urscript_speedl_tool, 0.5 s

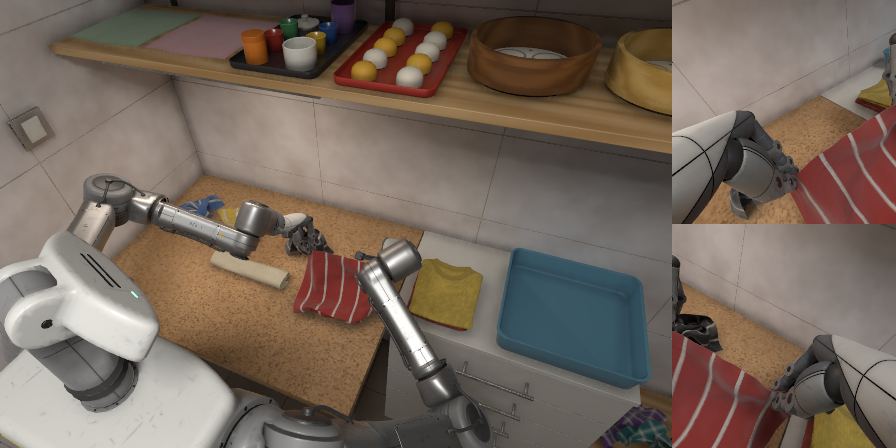R 75 865 715, -22 97 12, 29 -5 95, 0, tips 18 45 135, 28 54 136, 8 53 136, -11 46 60. L -120 864 803, 24 97 -8, -51 5 -86, 0, tips 17 -41 134, 26 -51 135, 8 -51 135, -11 -47 60. Base. Camera 1806, -4 69 72, 100 5 0

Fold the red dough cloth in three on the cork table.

speedl(in_tool([-0.027, 0.078, 0.066, 0.07, 0.00, 0.01]), a=5) # right
rq_move(255) # right
set_thumb([0.000, 0.000, 0.000]) # right
set_index([0.000, 0.000, 0.000]) # right
set_middle([0.000, 0.000, 0.000]) # right
set_ring([0.000, 0.000, 0.000]) # right
speedl(in_tool([-0.028, -0.078, 0.066, -0.07, 0.00, -0.01]), a=5) # left
rq_move(255) # left
set_thumb([0.000, 0.000, 0.000]) # left
set_index([0.000, 0.000, 0.000]) # left
set_middle([0.000, 0.000, 0.000]) # left
set_ring([0.000, 0.000, 0.000]) # left
set_base([0.000, 0.000, 0.000])
